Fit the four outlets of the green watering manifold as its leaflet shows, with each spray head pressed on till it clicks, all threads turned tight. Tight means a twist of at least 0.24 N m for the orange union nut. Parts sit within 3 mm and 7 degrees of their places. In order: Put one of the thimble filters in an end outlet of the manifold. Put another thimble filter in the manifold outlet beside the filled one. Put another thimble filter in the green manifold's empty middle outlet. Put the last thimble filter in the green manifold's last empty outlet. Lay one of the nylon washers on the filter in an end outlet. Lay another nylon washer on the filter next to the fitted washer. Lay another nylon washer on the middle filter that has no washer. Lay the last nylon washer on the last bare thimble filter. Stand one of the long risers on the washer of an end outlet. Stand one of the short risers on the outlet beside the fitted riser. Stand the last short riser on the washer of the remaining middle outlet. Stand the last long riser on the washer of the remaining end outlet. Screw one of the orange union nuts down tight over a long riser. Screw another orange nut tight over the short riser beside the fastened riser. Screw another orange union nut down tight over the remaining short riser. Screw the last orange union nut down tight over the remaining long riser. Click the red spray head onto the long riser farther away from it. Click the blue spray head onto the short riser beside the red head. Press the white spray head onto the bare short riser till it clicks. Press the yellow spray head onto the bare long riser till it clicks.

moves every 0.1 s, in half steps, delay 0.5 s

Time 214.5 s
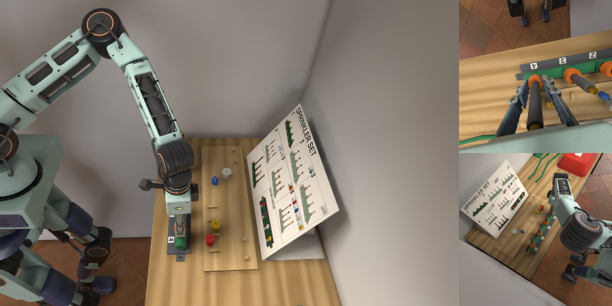C546 R480703374500600500495500600034e433597439

hold
R500502500500500500511
hold
hold
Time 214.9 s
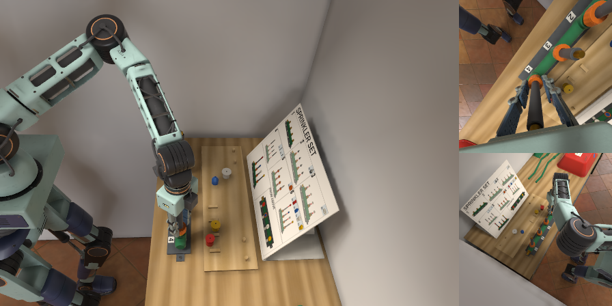C546 R480703374500600500553500585034e433602442

hold
R499500498500492500500
R500500500500452500500e500492496
R500500500500410500500
R502498499500392500500e498474486
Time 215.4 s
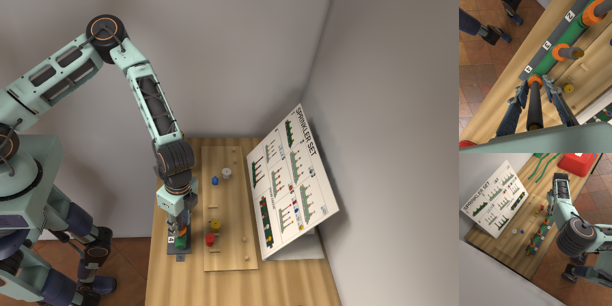C546 R480703374500600500553500585041e433602442

R500498500500390500500
R500500500500388500500e498470481
R499500498500388500500
R500500500501386502500e499470477
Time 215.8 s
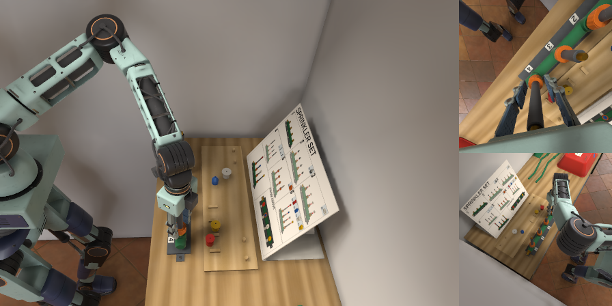C546 R479704374499600500540500592045e433601441

R501500502501388502500
R500498500502388499500e498470475
R500498500502388499500
R500500500500388500500
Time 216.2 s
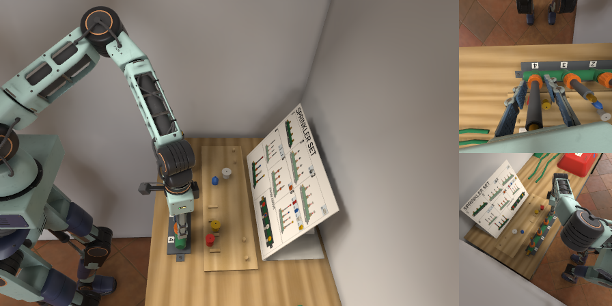C546 R480703374500600500460500591045e433595438

R500500500500388500500e497468468
R500500500500388500500
R500500500500388500500
R500500500501388502500e497472462
